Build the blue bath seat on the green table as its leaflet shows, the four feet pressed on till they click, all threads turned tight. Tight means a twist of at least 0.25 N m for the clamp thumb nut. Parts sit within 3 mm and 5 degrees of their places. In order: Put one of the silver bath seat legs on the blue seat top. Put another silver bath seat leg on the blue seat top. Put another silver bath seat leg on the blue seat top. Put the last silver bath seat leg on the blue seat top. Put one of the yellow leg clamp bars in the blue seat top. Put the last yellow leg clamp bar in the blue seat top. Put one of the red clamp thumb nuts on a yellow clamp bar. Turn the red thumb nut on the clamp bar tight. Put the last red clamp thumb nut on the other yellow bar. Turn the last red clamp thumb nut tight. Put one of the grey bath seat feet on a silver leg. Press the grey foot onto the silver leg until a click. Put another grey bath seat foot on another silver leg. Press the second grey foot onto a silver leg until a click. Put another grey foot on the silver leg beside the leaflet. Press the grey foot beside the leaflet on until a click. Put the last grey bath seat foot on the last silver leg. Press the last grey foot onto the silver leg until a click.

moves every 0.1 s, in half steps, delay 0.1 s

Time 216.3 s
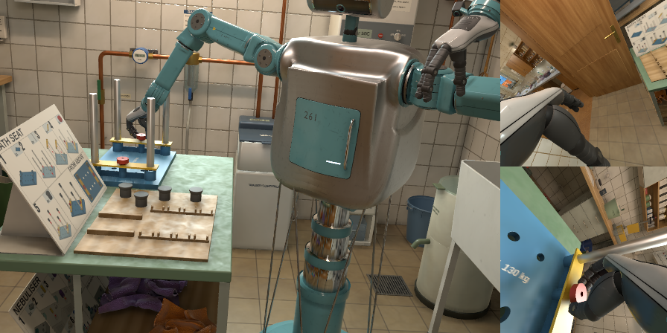C519 R407630693516595528414499551032t515522624i521569625m504569625e465527670 L590534469500600500581501559096t515512623i521394624m504394625e658540484

R500498508468602530500t502514497i499493498
R501498507481608526500t502514497m501495499
R501498504489610524500t502515496i499492498
R503498503493610525500
R504498502500608530500t503515497
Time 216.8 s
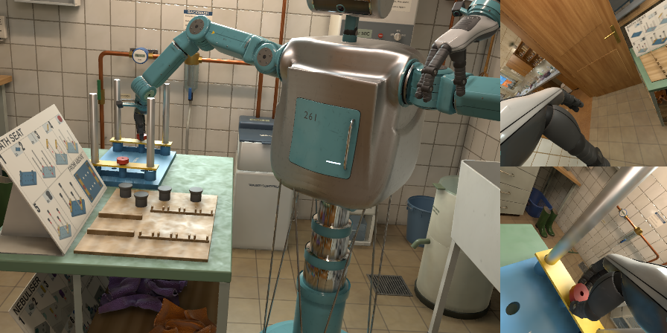C519 R407630694498600500504500600030t514524624i521569625m504569625e463534670 L590534469500600500581501559096t515512623i521394624m504394625e658540484

R504500499507606534500
R506500495517604539500
R506502492525596542500
R503502494521562529500
R500500497509524513500
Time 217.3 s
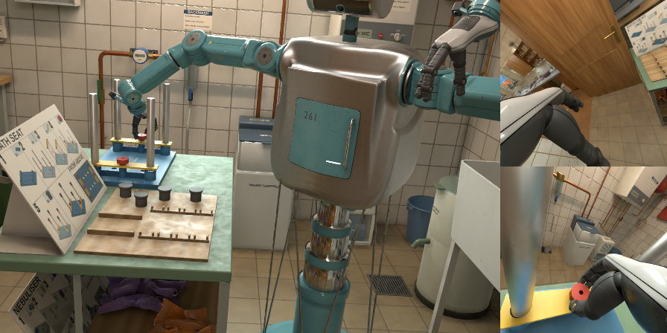C519 R408630694477595523570500571030t516524624i521569625m504569625e460546667 L590534469500600500581501559096t515512623i521394624m504394625e658540484

R499498499503504503500
hold
hold
R500498500499494499500t501511498i500493499m500495499
R499498501493482493500t500504499i500497499m500498499
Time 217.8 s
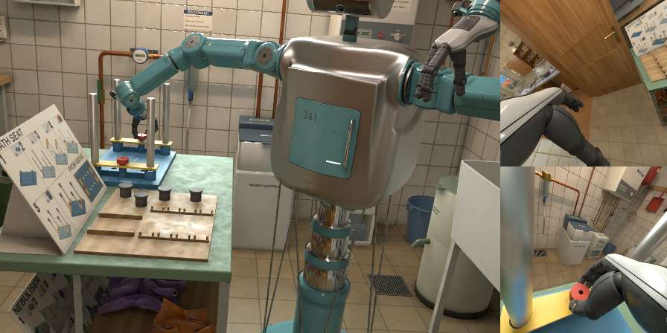C519 R408630693477595523570500572030t516524624i521570625m504569625e460546667 L590534469500600500581501559096t515512623i521394624m504394625e658540484

R496498504485452478500t500499500i500500499m500501500
R493498507479420465500t499499500i500501500
R493498504482400460500t500498500i500502500m500502500
R494500503490394463500t500498500i500502500m500502500
R494500500498392469500
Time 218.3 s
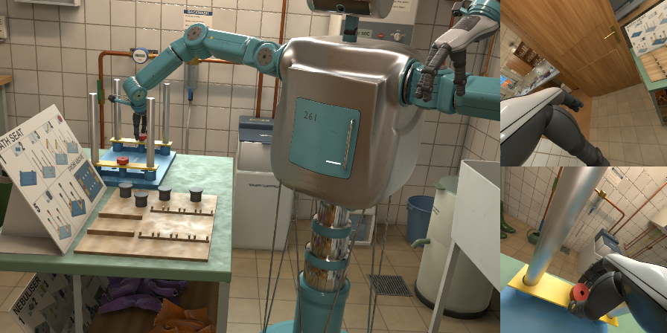C519 R407630694497600501508499600036t516522624i521572625m504572625e462536669 L590534469500600500581501559096t515512623i521394624m504394625e658540484

R496500498504392472500t499499500
R499500496510390475500
R500500494515392475500t499499500
R500502492527396473500
R500502492538400473500
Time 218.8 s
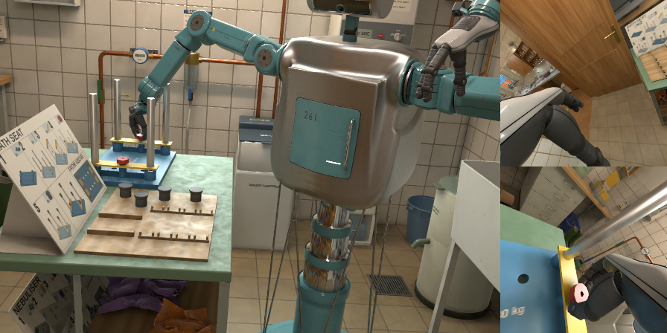C519 R407630693515597521421499562038t516520624i521573625m504573625e464527670 L590534469500600500581501559096t515512623i521394624m504394625e658540484

R502504490540402482500e507492505
R506504492534406490500e516490515
R505502493520436495500
R503500497507474499500
hold
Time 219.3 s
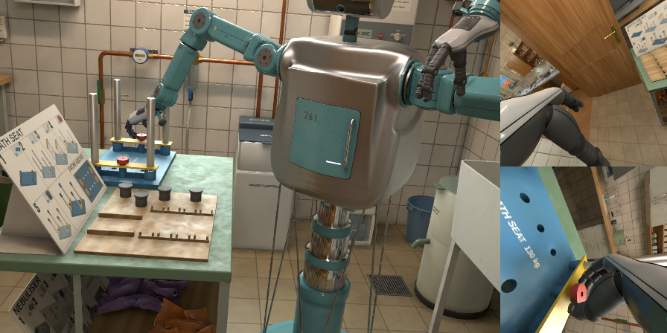C519 R408631692501587550400500501038t515520624i521573625m504573625e467525671 L590534469499600500581501559096t515512623i521394624m504394625e657540484

hold
R499500501500504500500t500503500i500499501m500498500
R499500501497506500500t500505500i500497501m500495500
R499500501497508500500t500505500i500496500
R499500501496516501500t499500500i500494500m500495500
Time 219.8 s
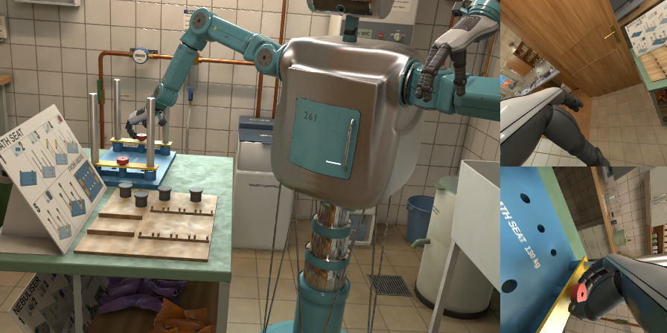C519 R408631693503587549400500505033t515522625i521571626m504570625e466525671 L590534469500600500581501559096t515512623i521394624m504394625e657540484

R496498504486548505500t500501500i500498500m500499500
R493498507473580509500t501508498i500496499m500498499
R495496510463596515500t502515497i499493498m500497499
R498496510458598525500t503518496i499492498m500496499
R500496508468602530500t503518496i499490498m500496499
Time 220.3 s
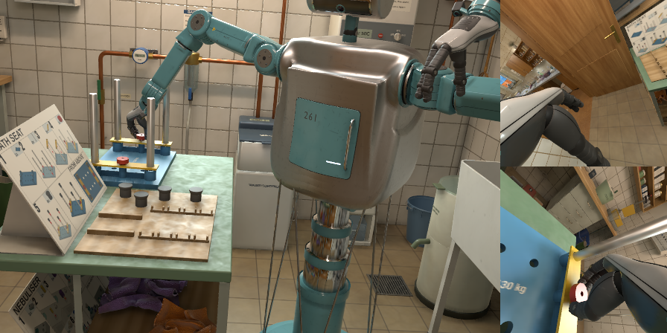C519 R407631693515597518425499566031t514522624i521569625m504568625e465527670 L590534469500600500581501559096t515512623i521394624m504394625e657540484

R500496506481608526500
R501498504488610525500i500490497
R503498503495610527500
R503498500500610530500
R504498499507608534500
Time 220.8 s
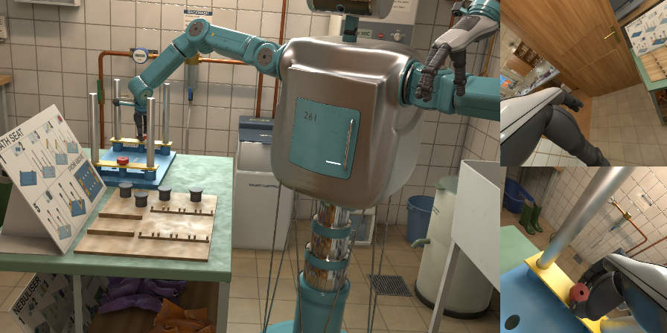C519 R407631694496600501514500599030t514523624i521569625m504569625e463537670 L590534469499600500581501559096t515512623i521394624m504394625e657540484

R504500496518604540500
R505500493527596544500
R503500494520562531500
R501498499509526513500
R500498500t503513497i499491498
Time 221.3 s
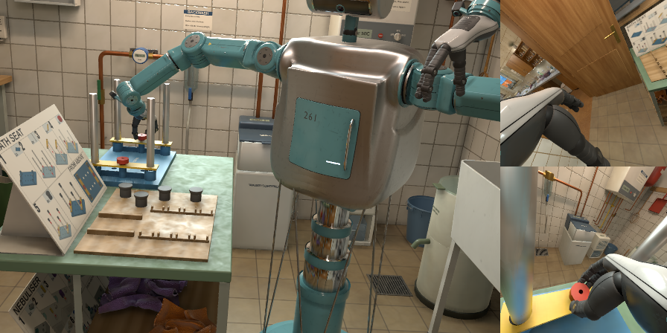C519 R408631693476594524572500570030t515524624i522569625m504569625e460546667 L590534469500600500581501559096t515512623i521394624m504394625e657540484

Rt503511498i499492498
Rt502510498i499493498m500496499
R499498501499494499500t501504499i500497499m500499499
R499498501495484494500t499500500i500501500m500501500
R496498504487456480500t499499500i500501500m500501500
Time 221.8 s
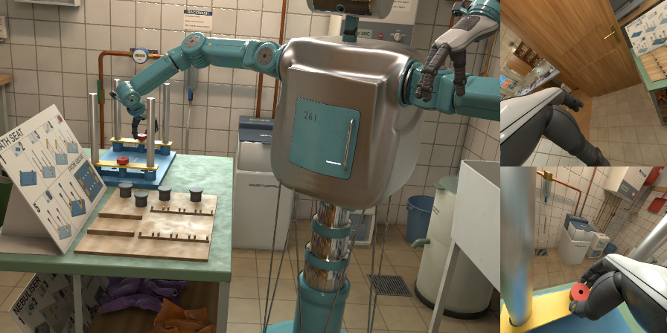C519 R408631693478596519565500576033t515522624i521571626m503570625e460545667 L590534469500600500581501559096t515512623i521394624m504394625e657540484

R493498507479422465500t499498500i500502500m500502500
R494498505482402460500t500498500i500502500m500502500
R494498503490396463500t500498500m500502500
R496500498497392467500
R496500496503390473500i500501500
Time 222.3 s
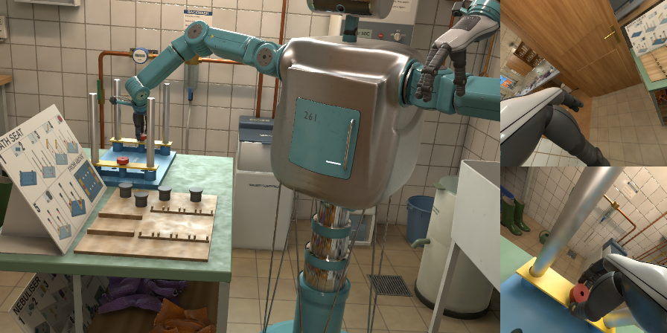C519 R407631694502600501490499600038t515520624i521573626m503573625e463534670 L590534469500600500581501559096t515512623i521394624m504394625e657540484

R497500497510390475500
R499500496515392475500m501500500
R500502492524398473500
R500504489537402472500
R503504489540402482500
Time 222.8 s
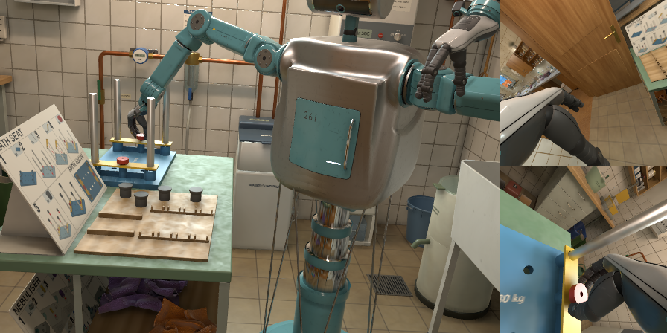C519 R407631693515593535408499540039t515520624i521574626m504573625e464526669 L590534469500600500581501559096t515512623i521394624m504394625e657540484

R506504492536402489500e515494516
R506502495521432494500
R502502496507472499500
R499500499501494501500
hold
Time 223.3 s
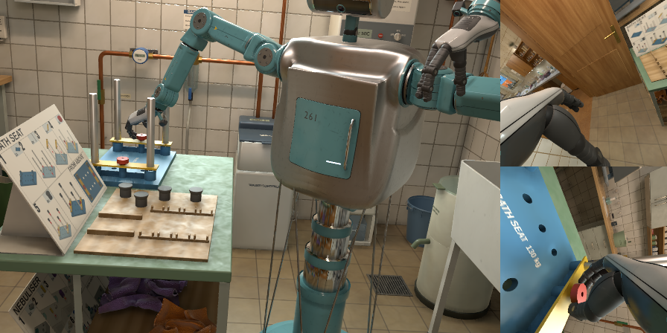C519 R407631692500587550400500501039t515520624i521574626m504573625e467525672 L590534469500600500581501559096t515512623i521394624m504394625e657540484

hold
hold
hold
R499500501499504499500t500505500i500495500m500496500
R499500501499506499500i500494500m500495500
R499500501497508500500t500505500i500494500m500495500
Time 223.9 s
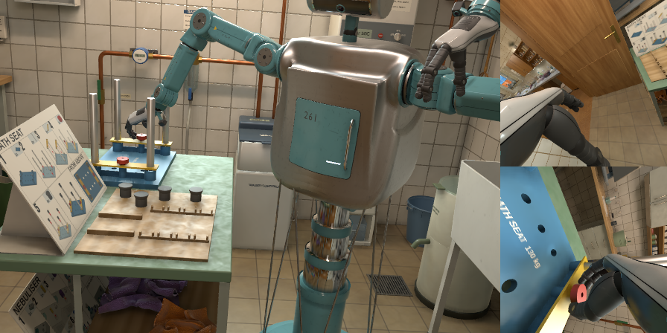C519 R407631692502587549400500503034t515522625i521570626m504570625e467525672 L590534469500600500581501559096t515512623i521394624m504394625e657540484

R499500501496516501500t500499500i500499500m500498500
R496498504484550504500t501507499i499496499
R494498508471584510500t502513497i499492498m500497499
R495498510461598520500t502518496i499489497m500495498
R498496510459600527500
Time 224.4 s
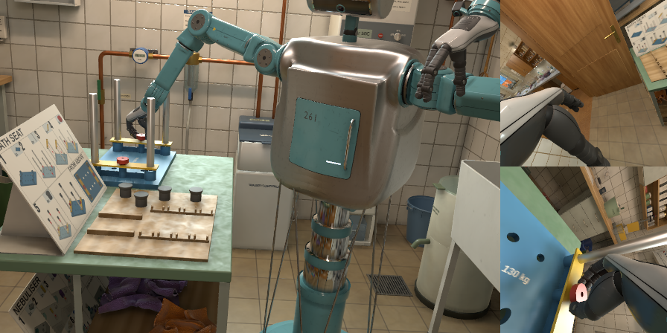C519 R407631693515595527415499553031t514523624i521569625m504568625e465527670 L590534469500600500581501559096t515512623i521394624m504394625e657540484

R500496508469604528500t503517496i500489497m500495499
R501498507481608526500m500496499
R501498504490610525500t504517496
R501498501495610527500
R503498500500608530500
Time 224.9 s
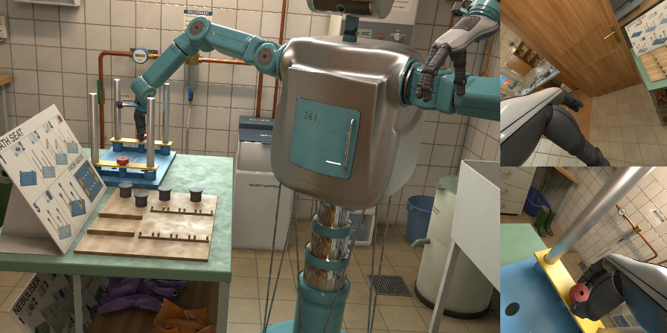C519 R407631694501600500496500600030t513524624i522569625m504568625e463535670 L590534469499600500581501559096t515512623i521394624m504394625e657540484

R503498497507606534500
R504498496519604542500
R505500493527594544500
R503500494521560529500t506516496
hold
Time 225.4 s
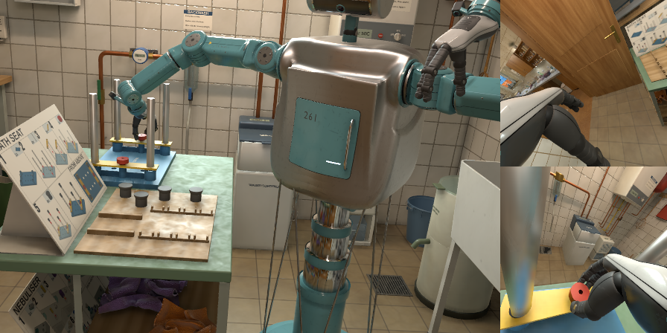C519 R408631693477594524572500570030t514524624i522569626m504568625e460546667 L590534469500600500581501559096t515512623i521394624m504394625e657540484

hold
hold
R497496503499494499500t502508499i499494499m500498500
R497496503493482493500t499500500i500499500m500499500
R495496507485452478500t500499500i500501500m500501500
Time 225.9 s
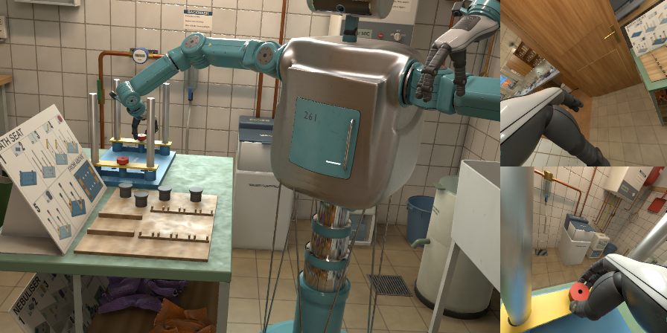C519 R408631693478595521568500574031t515523624i522570626m504568625e460545667 L590534469500600500581501559096t515512623i521394624m504394625e657540484

R493498507479420465500t500499500i500501500m500502500
R493498504483402461500t500498500i500502500m500503500
R494500503490394463500i500502500
R494500500497392467500
R497500497504390472500i500502500m500501500
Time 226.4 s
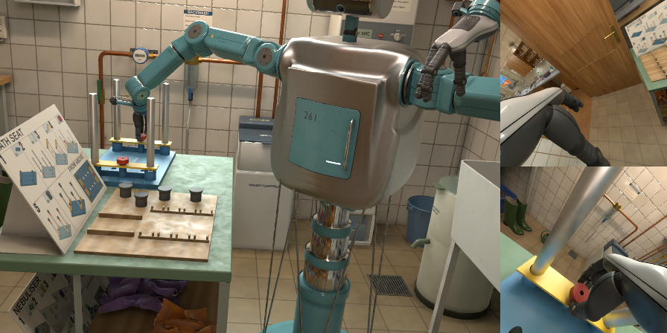C519 R407631694503600501489500599037t514521624i522573626m504571625e463534670 L590534469500600500581501559096t515512623i521394624m504394625e657540484

R499500496510390475500
R500500494515392475500i499500499m500501500
R499502490525398474500t501500500
R500504489536400475500m500501500
R502504490540400482500
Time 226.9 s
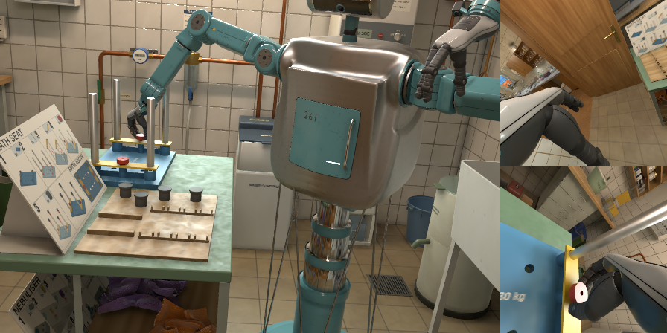C519 R407631693515594530411499546037t515520624i521573625m504573625e465527670 L590534469500600500581501559096t515512623i521394624m504394625e657540484

R506504492536404489500e515494516
R506502495520438495500
R503500497507476499500
hold
R499500499500500500500
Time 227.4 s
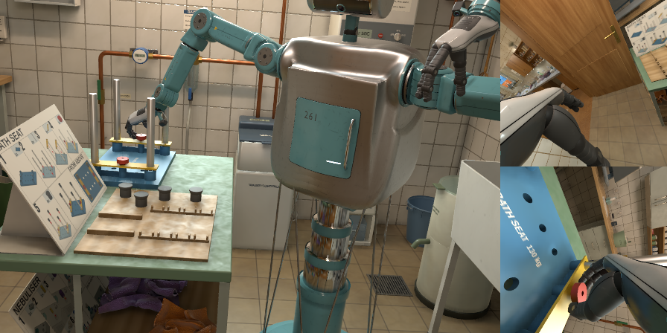C519 R408631692501587550400500502038t515520624i521573625m504573625e467525672 L590534469500600500581501559096t515512623i521394624m504394625e658540484

Rt500502500i500499500m500498500
R499500501499502501500t500505500i500496500m500496500
R499500501499504501500t500505500m500496500
R499500501497508500500t500505500i500496500m500496500
R499500501496514501500t500504499i500499500m500499500
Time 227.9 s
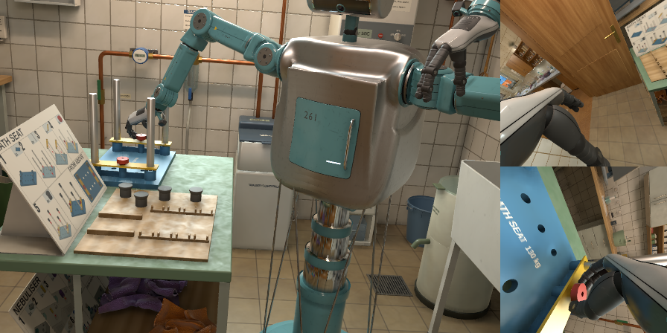C519 R407631692503587548400500506032t515523625i521571625m504570625e467526672 L590534469500600500581501559096t515512623i521394624m504394625e658540484

R496500504484546504500t501510497i500495499m500498499
R494498508474582507500t502516496i500492498m501496498
R495496510463598515500
R500496511458600525500t501516496i499491498m500495499
R501498510468604530500
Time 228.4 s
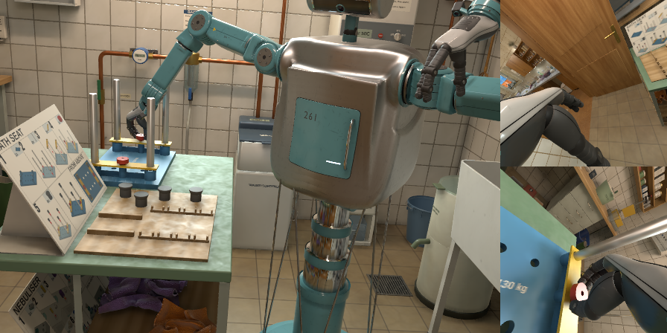C519 R407631693515597517425499566030t515525624i522570625m504570624e465528671 L590534469500600500581501559096t515512623i521394624m504394625e658540484

R501498507481608526500
R503498506489608524500t502515496
R504498504493608525500
R506500503500608530500
R507500499507606534500
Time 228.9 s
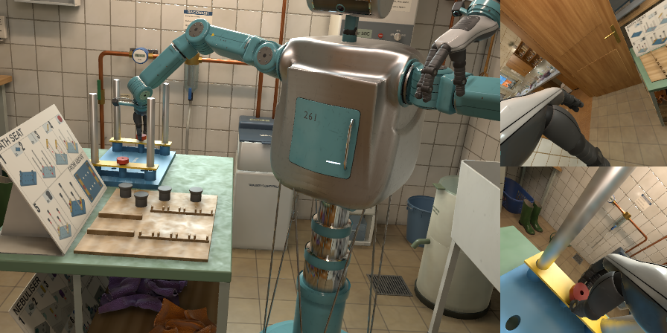C519 R407631694495600500514500599030t515525624i521570625m504570625e463537670 L590534469500600500581501559096t515512623i521394624m504394625e658540484

R507500496517602539500
R507500493525594542500
R506500495521562529500
R503500497509526513500
hold
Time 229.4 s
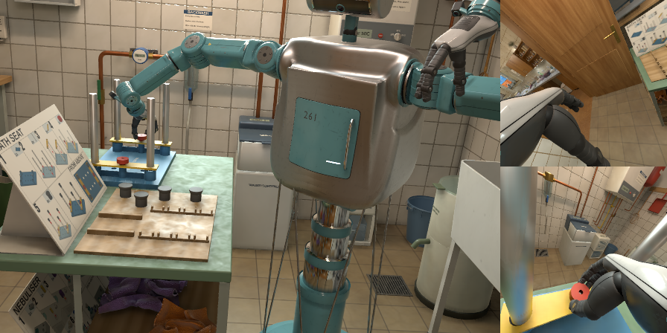C519 R408631693476594525572500570030t516525624i521570625m504570625e460547667 L590534469500600500581501559096t515512623i521394624m504394625e658540484

hold
R500498500497494497500t500512497i500493498m501496499
R500498503492482491500t500505499i500497499m500499499
R497498506485450478500t500499500i500501500m500501500
R494498505479420465500t500499500
